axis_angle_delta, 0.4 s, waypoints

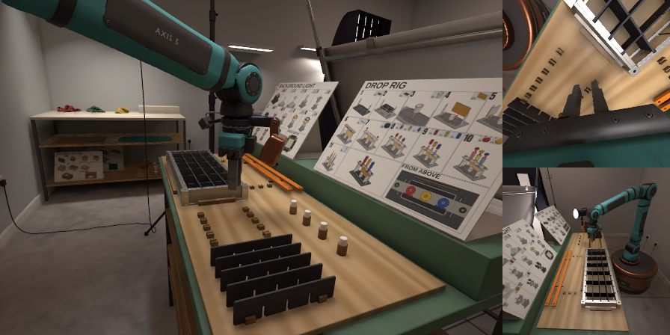R 602 161 91, 0 1 -100, 70 71 1, 20. Camera 314 -360 299, 52 81 -27, 85 -53 5

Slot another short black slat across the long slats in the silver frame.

position: -3.4 -16.2 -0.8; rotation: -0.01 0.00 1.00 30.2
